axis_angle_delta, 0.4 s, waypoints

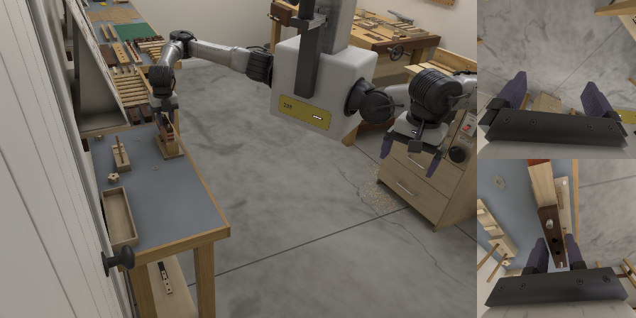R 371 -416 122, 0 0 -100, -91 42 0, 32. L 322 410 316, 0 0 -100, 0 -100 0, 94. Base. Camera 1080 531 784, -62 -52 -59, -65 76 2

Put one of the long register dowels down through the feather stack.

right position: 1.3 -0.3 3.7; rotation: -0.13 0.05 0.99 13.5
left position: 0.0 0.0 0.0
base: 0.0 0.0 0.0
